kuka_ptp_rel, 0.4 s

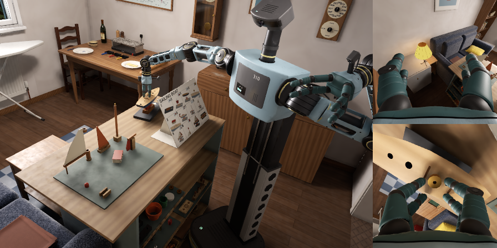R joints 28 83 -54 47 -77 67 68, 306 -713 142, 0 0 -100, 33 94 0, 34, tips 19 -25 131, 19 25 131, -19 25 131, -19 -25 131. L joints 116 127 -51 134 -65 72 -79, 306 407 646, 94 -10 -33, -9 -100 2, 112, tips 19 66 131, 19 -66 131, -19 -66 131, -19 66 131. Torso joints 928. Base. Camera 900 751 924, -45 -71 -54, -87 49 8

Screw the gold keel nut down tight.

R: PTP_REL {A1 -4.55, A2 4.67, A3 -0.90, A4 8.25, A5 3.65, A6 -4.01, A7 -44.48}
R: GRIP(34.1)
